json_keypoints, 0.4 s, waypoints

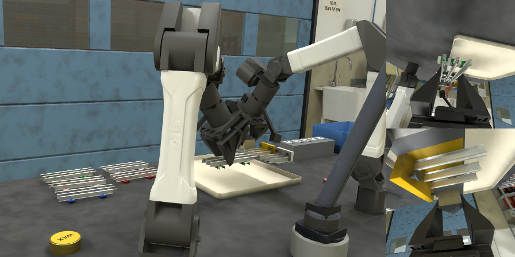R 414 -226 103, 58 -5 -81, 11 99 2, 44. L 303 -36 104, -8 -59 -81, 99 -12 -1, 37. Camera -380 620 366, 76 -62 -20, -62 -78 5
{"right": {"points": [343.9, -220.4, 200.3, 410.5, -257.9, 102.4, 417.5, -194.2, 103.8]}, "left": {"points": [312.9, 34.4, 201.0, 331.5, -39.3, 103.9, 274.5, -32.5, 104.7]}}

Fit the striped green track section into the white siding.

{"right": {"points": [344.0, -220.3, 200.3, 411.3, -252.8, 102.5, 417.2, -199.0, 103.7]}, "left": {"points": [311.3, 27.4, 199.0, 324.9, -45.4, 101.6, 277.9, -39.6, 102.2]}}
